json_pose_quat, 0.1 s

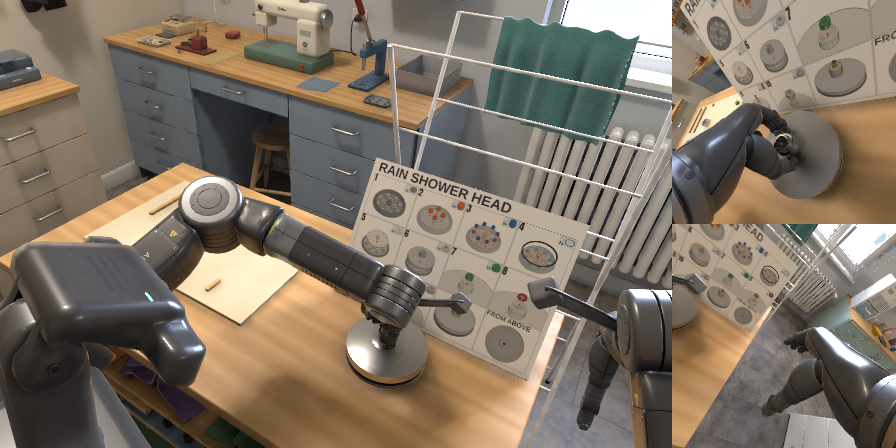R 557 -277 255, 0 0 -100, 97 24 0, 96, tips 15 -12 123, 21 106 124, 4 106 125, -13 107 122, -28 104 102. L 569 45 63, 0 1 -100, -71 -70 -1, 35, tips 16 -22 124, 23 -73 125, 6 -72 125, -10 -40 66, -21 -39 59. Base. Camera 61 -323 748, 57 58 -58, 73 -68 3
{"right": {"position": [0.557, -0.277, 0.255], "rotation": [0.001, -0.618, -0.786, 0.000], "gripper": 0.096, "thumb": [0.015, -0.012, 0.123], "index": [0.021, 0.106, 0.124], "middle": [0.004, 0.106, 0.125], "ring": [-0.013, 0.107, 0.122], "little": [-0.028, 0.104, 0.102]}, "left": {"position": [0.569, 0.045, 0.063], "rotation": [0.003, -0.922, 0.386, 0.000], "gripper": 0.035, "thumb": [0.016, -0.022, 0.124], "index": [0.023, -0.073, 0.125], "middle": [0.006, -0.072, 0.125], "ring": [-0.010, -0.040, 0.066], "little": [-0.021, -0.039, 0.059]}, "base": [0.000, 0.000, 0.000]}

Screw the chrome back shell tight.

{"right": {"rotation": [0.001, -0.618, -0.786, 0.001]}, "left": {"position": [0.569, 0.045, 0.062], "rotation": [0.003, -0.897, 0.442, 0.001], "gripper": 0.029, "thumb": [0.015, -0.024, 0.124], "index": [0.023, -0.069, 0.125], "middle": [0.006, -0.067, 0.125]}}
